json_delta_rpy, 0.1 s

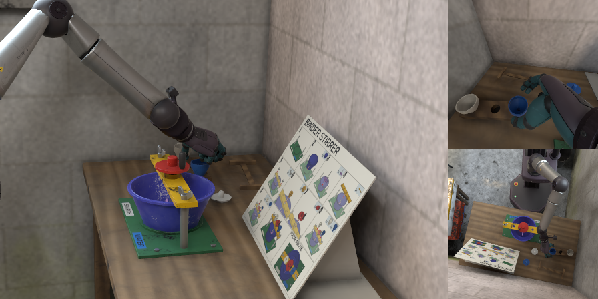R 706 161 79, 15 57 -81, 97 -26 -1, 64, tips 15 7 124, 24 86 125, 6 86 125, -10 40 66, -21 39 60. Base. Camera -10 -1604 746, 39 87 -32, 92 -39 4

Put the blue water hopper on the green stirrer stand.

{"arm": {"position": {"x": -0.1, "y": 1.9, "z": -6.1}}}
